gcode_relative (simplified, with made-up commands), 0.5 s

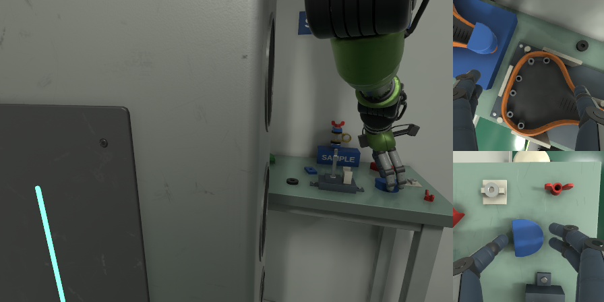R 414 -409 30, 2 -34 -94, -100 -2 -1, 57, tips 0 -38 146, 12 37 147, -12 37 147. L 518 382 145, 39 13 -91, 20 -98 -5, 126, tips 0 75 145, 12 -74 147, -12 -74 147. Base. Camera -285 -133 285, 94 21 -28, 22 -98 0

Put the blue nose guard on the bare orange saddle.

T1 G91 G1 X-0.3 Y-0.3 Z-4.2 A0.1 B0.2 C-0.2 S46.9
T1 M100 (thumb) 0.0 7.8 -0.1
T1 M100 (index) 0.0 -8.1 -0.3
T1 M100 (middle) 0.0 -8.1 -0.3
